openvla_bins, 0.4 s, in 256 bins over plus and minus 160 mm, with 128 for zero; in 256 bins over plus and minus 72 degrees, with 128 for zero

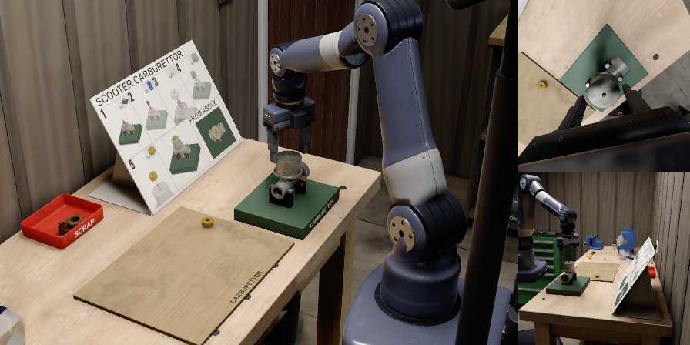R 67 -45 1822, 1 87 49, 84 -27 47, 69. Base. Camera 1017, 0 -87 -50

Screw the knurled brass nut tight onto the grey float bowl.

101 120 113 130 102 111 147 128 128 128
